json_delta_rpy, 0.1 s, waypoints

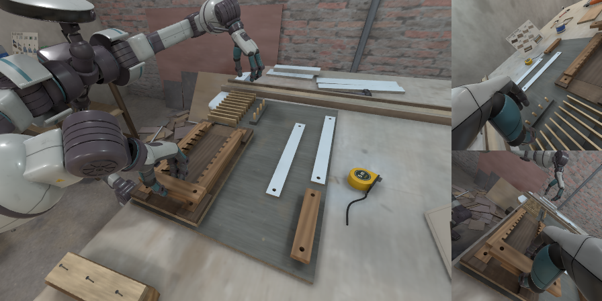R 690 -236 113, 4 0 -100, -2 100 0, 33, tips 22 31 153, 29 85 155, 5 85 154. L 676 345 185, 0 1 -100, -94 33 0, 54, tips 21 -21 153, 29 -95 155, 6 -95 154. Base. Camera 1013 -480 525, -38 66 -65, 89 44 -8

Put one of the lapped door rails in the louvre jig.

{"right": {"position": {"x": -27.2, "y": -0.2, "z": -14.3}, "rotation": {"roll": 0.4, "pitch": 0.3, "yaw": 0.0}, "grip": 0.17, "thumb": {"thumb_x": 3.8, "thumb_y": 35.6, "thumb_z": -12.9}, "index": {"index_x": 0.2, "index_y": -24.1, "index_z": -7.3}, "middle": {"middle_x": 0.7, "middle_y": -12.6, "middle_z": -4.3}}, "left": {"position": {"x": 0.3, "y": -0.3, "z": 0.8}, "rotation": {"roll": 0.2, "pitch": -0.2, "yaw": 0.3}, "grip": 0.46, "thumb": {"thumb_x": 0.1, "thumb_y": 0.7, "thumb_z": 0.1}, "index": {"index_x": 0.0, "index_y": 0.1, "index_z": 0.0}, "middle": {"middle_x": 0.0, "middle_y": 0.2, "middle_z": 0.0}}, "base": {"forward": -0.5, "left": -0.2, "turn_left": 0.0}}
